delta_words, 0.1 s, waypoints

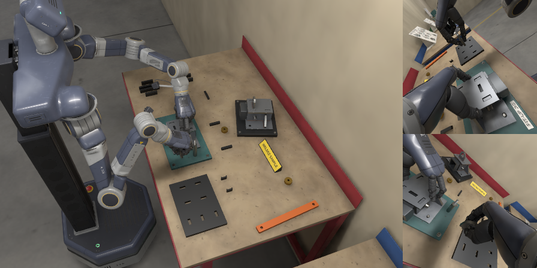R -82 1052 812, -1 100 0, 95 1 32, 3, tips 15 37 123, 24 55 125, 5 55 125, -10 43 55, -22 41 51. L -90 1105 995, -8 100 -4, -32 1 95, 83, tips 15 1 124, 24 -97 127, 6 -96 125, -10 -43 56, -22 -42 51. Base. Camera 1197, 0 76 65, 100 0 0

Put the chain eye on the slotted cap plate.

R up 1 tipright 1 close 3t501513496i498490496m500492496r500500500l500500500 L up 1 tipright 1 close 14t502463498i499511501m500517499r500500500l500500500 B500500500
